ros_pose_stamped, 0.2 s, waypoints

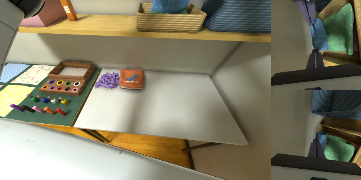R 732 -54 1345, 80 22 -56, -56 -8 -82, 4. L 716 75 1344, 82 -7 -56, -57 -8 -82, 5. Base. Head 14 52. Camera 143 18 1361, 60 15 -79, 24 -97 0
right_pose: {position: {x: 0.7323, y: -0.0543, z: 1.3452}, orientation: {x: -0.683, y: 0.561, z: -0.269, w: 0.383}}
right_gripper: {position: 0.0036}
left_pose: {position: {x: 0.7162, y: 0.0748, z: 1.3436}, orientation: {x: -0.637, y: 0.612, z: -0.366, w: 0.293}}
left_gripper: {position: 0.0047}
base: {forward: 0.0000, left: 0.0000, turn_left: 0.000}
head: {pan: 0.245, tilt: 0.906}

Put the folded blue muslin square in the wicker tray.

right_pose: {position: {x: 0.7198, y: -0.0553, z: 1.3330}, orientation: {x: -0.692, y: 0.570, z: -0.253, w: 0.364}}
right_gripper: {position: 0.0021}
left_pose: {position: {x: 0.7038, y: 0.0733, z: 1.3323}, orientation: {x: -0.647, y: 0.618, z: -0.350, w: 0.275}}
left_gripper: {position: 0.0030}
base: {forward: 0.0001, left: 0.0000, turn_left: 0.000}
